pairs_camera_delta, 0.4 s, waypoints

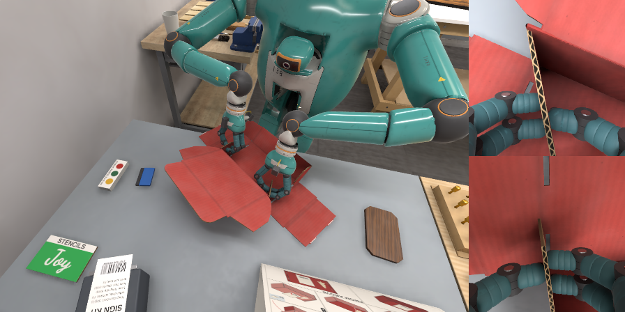R -20 -22 754, -16 79 59, 65 53 -54, 0, tips 0 -8 129, 12 6 131, -12 8 131. L 108 118 675, -24 87 42, -87 -39 30, 0, tips 0 9 128, 12 -11 132, -12 -6 130. Base. Camera 607, 2 -63 -78

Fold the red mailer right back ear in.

R: position x=-1 y=+1 z=+0 rotation rx=-0.1 ry=+0.2 rz=-0.1 thumb thumb_x=+0 thumb_y=+12 thumb_z=-8 index index_x=+0 index_y=-13 index_z=-8 middle middle_x=+0 middle_y=-12 middle_z=-7 | L: position x=+1 y=+0 z=+6 rotation rx=+0.9 ry=+0.8 rz=+0.0 grip=-1 thumb thumb_x=+0 thumb_y=-12 thumb_z=-7 index index_x=+0 index_y=+17 index_z=-9 middle middle_x=+0 middle_y=+12 middle_z=-6 | base forward=+0 left=+0 turn_left=+0.0
